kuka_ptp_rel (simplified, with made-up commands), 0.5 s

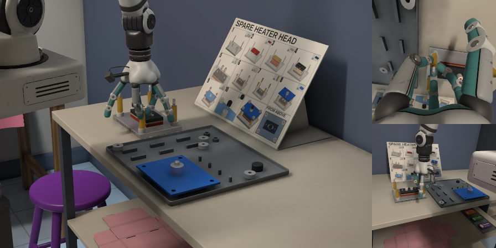R joints -19 40 116 -4 25 -11, 495 139 69, 0 -3 -100, 84 55 -2, 11, tips 0 -14 147, 90 -29 145, 7 11 146, -8 10 146, -90 -29 145. Torso joints 780. Base. Camera -484 -1125 645, 63 69 -36, 74 -67 1

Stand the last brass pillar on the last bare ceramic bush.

GRIP(23.2)
SET_thumb({thumb_x 0.0, thumb_y -10.8, thumb_z 1.4})
SET_index({index_x 5.0, index_y -1.9, index_z -3.0})
SET_middle({middle_x 5.9, middle_y 7.7, middle_z 1.5})
SET_ring({ring_x -5.9, ring_y 7.8, ring_z 1.3})
SET_little({little_x -5.1, little_y -1.6, little_z -3.1})
